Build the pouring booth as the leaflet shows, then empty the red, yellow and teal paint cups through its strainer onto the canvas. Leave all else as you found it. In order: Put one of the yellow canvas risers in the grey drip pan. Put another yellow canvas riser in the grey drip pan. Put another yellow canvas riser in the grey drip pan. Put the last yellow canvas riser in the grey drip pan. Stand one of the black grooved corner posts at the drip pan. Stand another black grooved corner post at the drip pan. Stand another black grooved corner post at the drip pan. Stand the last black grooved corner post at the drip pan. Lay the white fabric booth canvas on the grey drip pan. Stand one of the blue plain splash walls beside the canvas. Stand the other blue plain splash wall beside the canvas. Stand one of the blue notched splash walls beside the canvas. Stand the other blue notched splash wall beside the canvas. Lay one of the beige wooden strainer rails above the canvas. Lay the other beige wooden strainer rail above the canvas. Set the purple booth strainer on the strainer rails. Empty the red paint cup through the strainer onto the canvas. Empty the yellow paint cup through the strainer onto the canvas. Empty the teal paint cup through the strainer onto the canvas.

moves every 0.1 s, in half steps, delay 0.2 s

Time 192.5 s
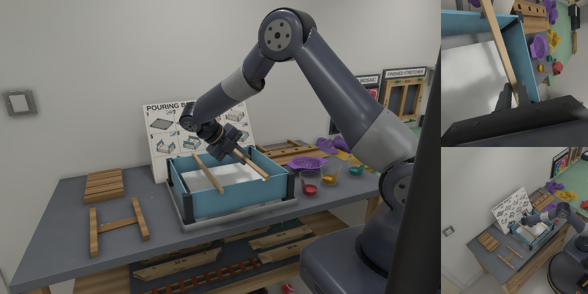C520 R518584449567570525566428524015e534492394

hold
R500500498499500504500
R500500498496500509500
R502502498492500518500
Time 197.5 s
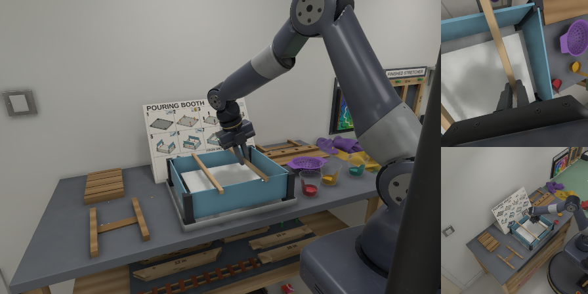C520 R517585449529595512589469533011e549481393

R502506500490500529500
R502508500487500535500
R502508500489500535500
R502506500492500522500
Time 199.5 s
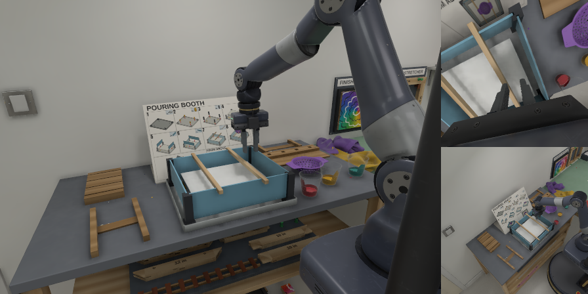C520 R523577454504600498598496517026e562477393

R551500536496536489500
R549498537496536491500
R549498537496534491500
R548498535496534491500
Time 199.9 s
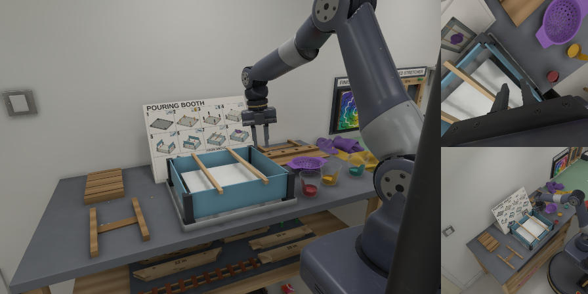C520 R534577462511599492599489490026e563480400

R544498534496532491500
R541498532496530491500
R541502530496530491500
R543506532496532491500
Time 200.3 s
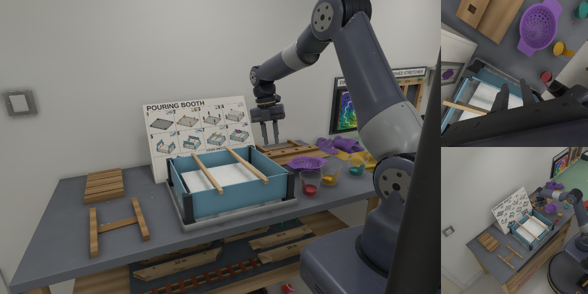C520 R544577470515598486592481466026e565484408

R546510533496534491500
R546516535496536491500
R546524535496536491500
R546530535496534491500
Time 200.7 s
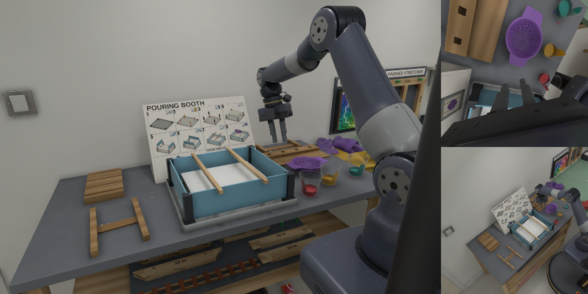C520 R553578478517596478580474446026e567490416

R546536535496534491500
R546540535496534491500
R546544535496536491500
R544546536496534491500
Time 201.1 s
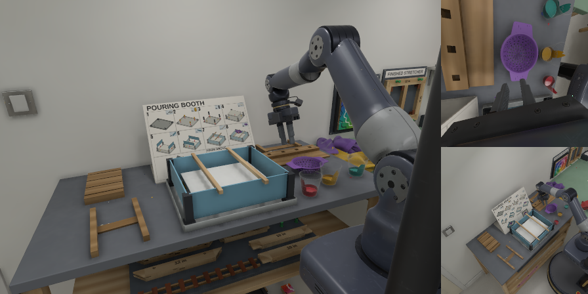C520 R563585486517594470560466428026e570499426

R539540531496530493500
R531530522497524495500
R517516511499514496500
hold
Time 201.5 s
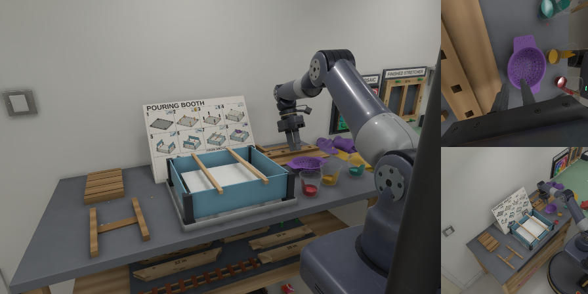C520 R572594494515592463538460416026e574513436

hold
hold
R502500500
R503508495
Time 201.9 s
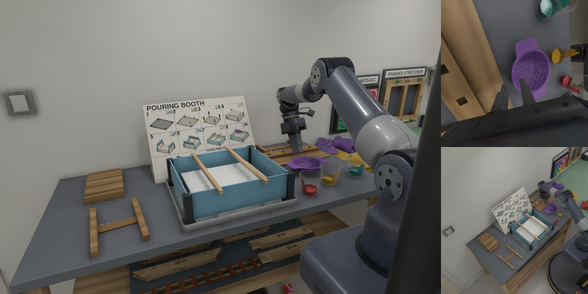C520 R574597495514591461531459414026e576517438

R503522487
R504532481
R505534483
R503526487
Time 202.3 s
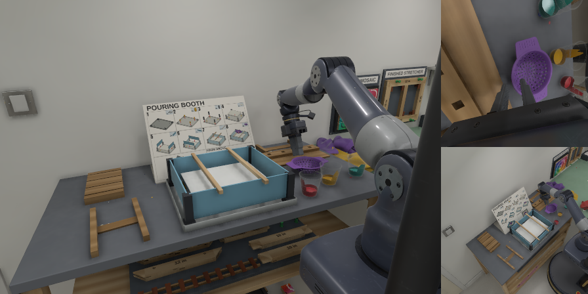C520 R574600494514591461532459414026e576516438

hold
hold
R502498498
R502498498500500500492
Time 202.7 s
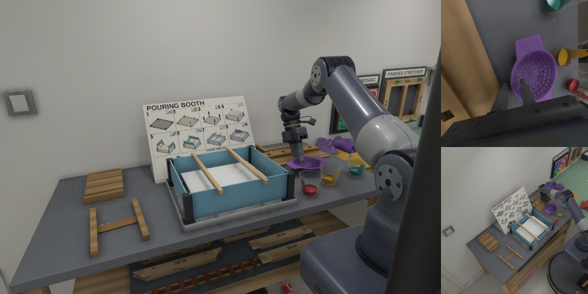C520 R575605492514591461532459414026e576516437

hold
hold
R500500498500500500492
hold
R502498500500500500496
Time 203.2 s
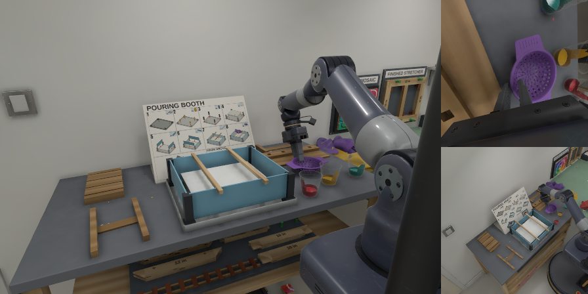C520 R575605491514591461532459415018e576516437

R502498500
R502498498500500500497
hold
R500500498
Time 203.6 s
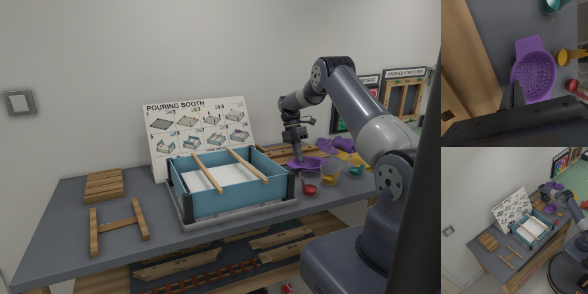C520 R575605492514591461532459415003e576516437

hold
hold
R495474497
R486448491
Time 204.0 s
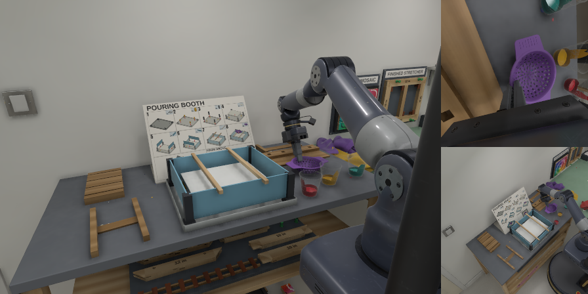C520 R575605492515591461532458415002e576516438

R463430481
R443426471
R433422465
R431422463
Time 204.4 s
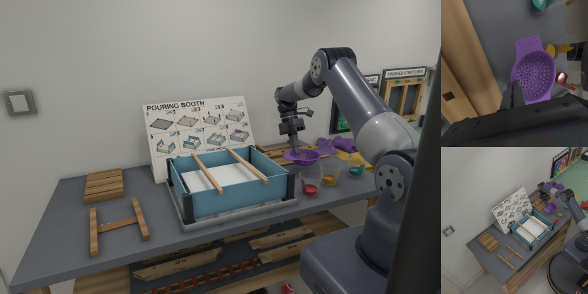C520 R569593489514591462532459414002e574510434

R427428464
R422436461
R420450458
R415464456
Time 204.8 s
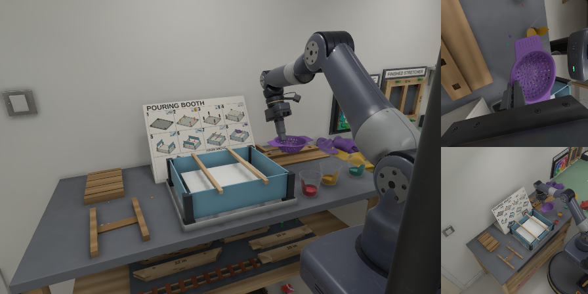C520 R553578482515591462532459414002e567501426

R425482463
R436494466
R431496463
R418496458
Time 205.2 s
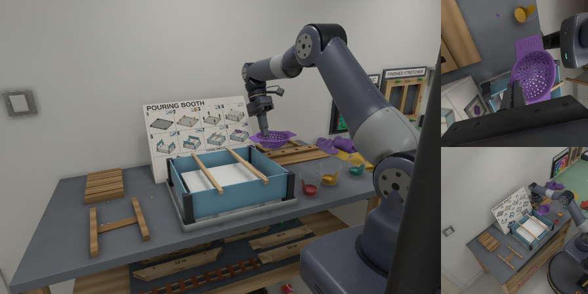C520 R536571473515591461531459415002e560497420

R409498454
R406500452
R406500452
R411504453
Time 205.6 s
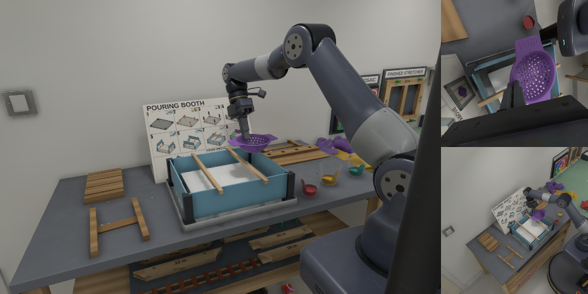C520 R517571464515591462531459414002e552497416

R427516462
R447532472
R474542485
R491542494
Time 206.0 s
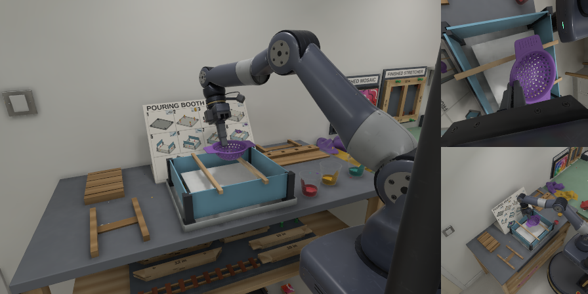C520 R499574456515591462531459414002e542500413

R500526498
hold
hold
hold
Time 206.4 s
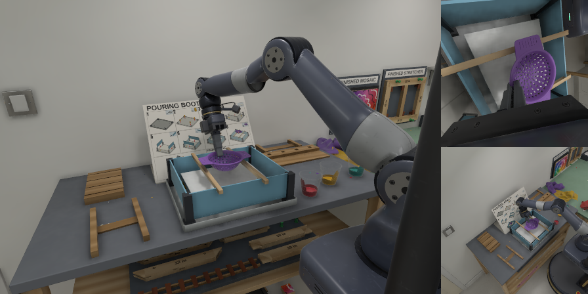C520 R496581454515591461531459415002e539504414

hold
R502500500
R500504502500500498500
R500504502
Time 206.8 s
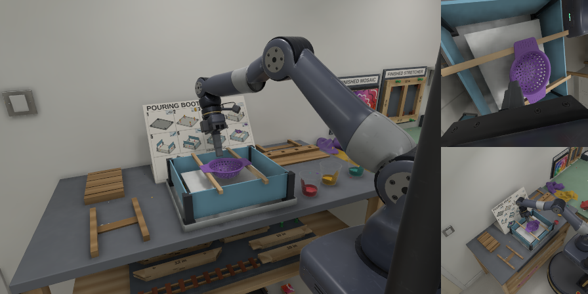C520 R496581455514591461531459414000e539504414

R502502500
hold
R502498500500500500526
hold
